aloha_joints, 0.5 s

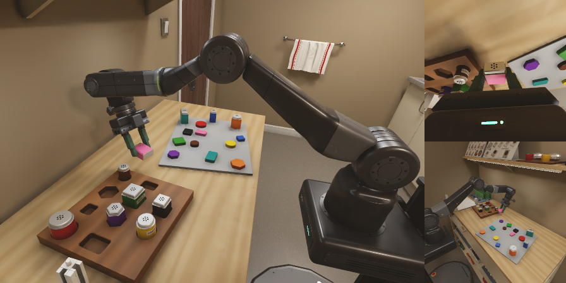R joints 2 72 28 8 103 18, 711 -62 74, -39 15 -91, -35 -94 0, 45. Torso joints 499. Camera 384 537 497, 13 -86 -50, -98 -20 8
[0.042, 1.254, 0.492, 0.137, 1.798, 0.322, 0.41, 0.499]

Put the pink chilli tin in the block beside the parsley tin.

[-0.008, 1.017, 0.859, 0.034, 1.462, 0.154, 0.26, 0.499]
